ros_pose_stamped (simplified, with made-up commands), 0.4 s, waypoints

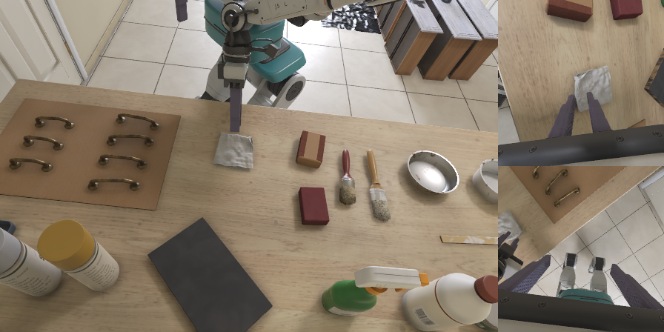R 366 69 250, 0 0 -100, 0 -100 0, 128. L 361 347 50, 25 33 -91, 67 62 41, 26. Camera 728 748 666, -41 -37 -83, -75 65 8
right_pose: {position: {x: 0.3659, y: 0.0692, z: 0.2502}, orientation: {x: -1.000, y: 0.000, z: 0.000, w: 0.001}}
right_gripper: {position: 0.1280}
left_pose: {position: {x: 0.3610, y: 0.3469, z: 0.0499}, orientation: {x: 0.385, y: 0.898, z: 0.207, w: 0.049}}
left_gripper: {position: 0.0261}

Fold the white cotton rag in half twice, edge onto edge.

right_pose: {position: {x: 0.3659, y: 0.0698, z: 0.2501}, orientation: {x: -1.000, y: 0.000, z: 0.000, w: 0.000}}
left_pose: {position: {x: 0.3805, y: 0.3672, z: 0.1020}, orientation: {x: 0.385, y: 0.923, z: 0.001, w: 0.001}}
left_gripper: {position: 0.0360}
